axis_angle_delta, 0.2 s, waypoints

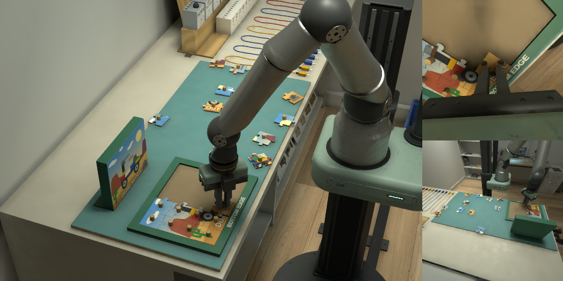R 286 -290 45, 0 0 -100, -63 78 0, 11. Camera 1342 67 1115, -74 -27 -62, -34 94 -1

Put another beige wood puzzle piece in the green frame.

position: 0.0 0.0 -0.4; gripper: 0.0
